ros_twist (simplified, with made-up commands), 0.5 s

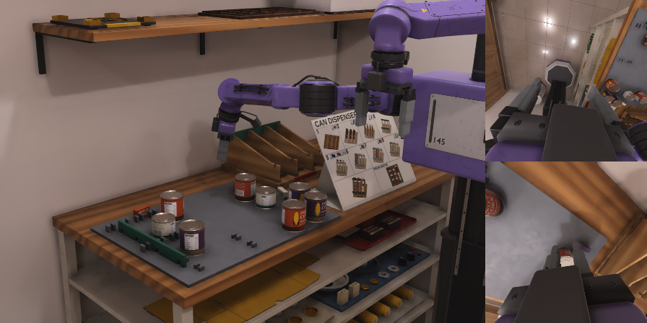R 335 -676 1039, 0 -24 -97, -71 -68 16, 27. L 487 -17 1289, 0 0 -100, 0 -100 0, 94. Base. Camera 1534 620 1599, -67 -67 -31, -71 70 1

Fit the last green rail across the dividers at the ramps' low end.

right_twist: {linear: {x: 0.000, y: 0.000, z: -0.001}, angular: {x: 0.00, y: 0.00, z: 0.00}}
right_gripper: {position: 0.027}
left_twist: {linear: {x: 0.001, y: 0.000, z: 0.000}, angular: {x: 0.00, y: 0.00, z: 0.00}}
left_gripper: {position: 0.094}
cmd_vel: {linear: {x: 0.168, y: -0.001}, angular: {z: -0.022}}
